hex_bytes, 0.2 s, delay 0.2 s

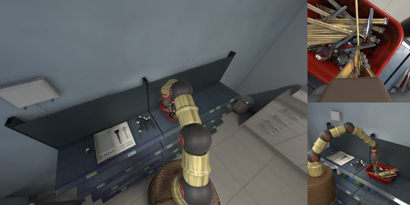R 175 888 662, 27 96 -10, -37 0 -93, 5. Base. Camera 957, 0 75 66, 100 0 0

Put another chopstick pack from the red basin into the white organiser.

8507FE6CA80075D801FF4800800800
